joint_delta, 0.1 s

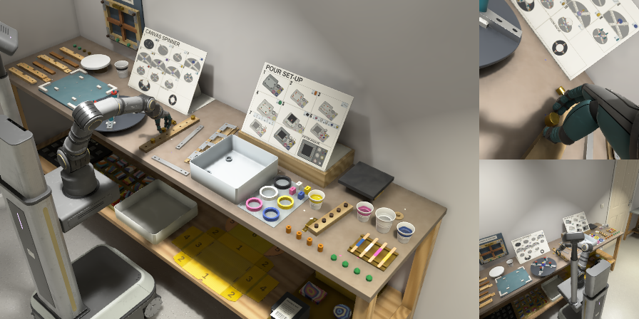R joints -84 -29 -88 119 -34 29 3, 476 -56 879, 0 0 -100, 99 17 0, 31, tips 12 17 104, 20 61 105, 6 61 105. Torso joints 418. Base. Camera -814 -1631 2248, 60 52 -61, 66 -75 -1

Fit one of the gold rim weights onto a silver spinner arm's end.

R500501500501500498501497t500502500i500498500m500497500 B500500500
